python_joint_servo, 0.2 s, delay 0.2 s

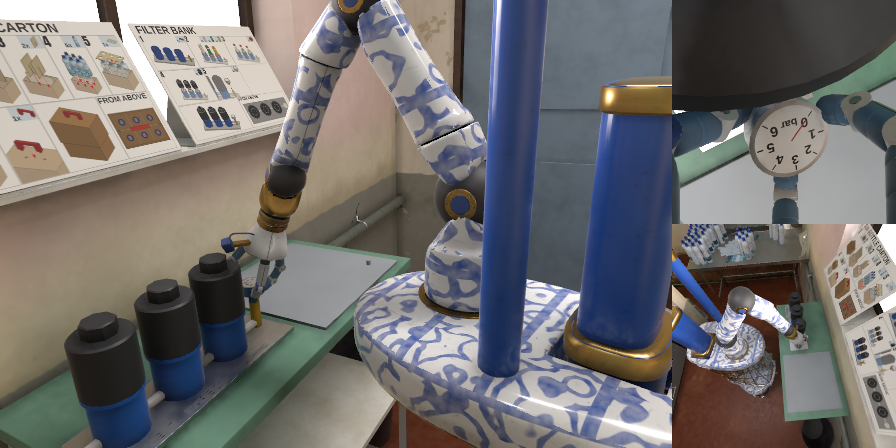R joints -10 25 5 132 46 2 5, 473 121 100, 34 15 -93, 77 -61 19, 46, tips 0 -31 146, 27 16 146, -25 16 146. Torso joints 565. Base. Camera -276 679 541, 64 -70 -32, -75 -66 -5
arm.servo_j([-0.167, 0.437, 0.088, 2.298, 0.802, 0.040, 0.079])
arm.gripper.move(0.046)
arm.move_thumb(0.000, -0.031, 0.146)
arm.move_index(0.027, 0.016, 0.146)
arm.move_middle(-0.025, 0.016, 0.146)
torso.move(0.565)
base.move(0.000, 0.000, 0.000)

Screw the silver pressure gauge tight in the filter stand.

arm.servo_j([-0.209, 0.433, 0.053, 2.300, 0.814, 0.035, 0.101])
arm.gripper.move(0.031)
arm.move_thumb(0.000, -0.013, 0.140)
arm.move_index(0.006, 0.002, 0.136)
arm.move_middle(-0.007, 0.001, 0.136)
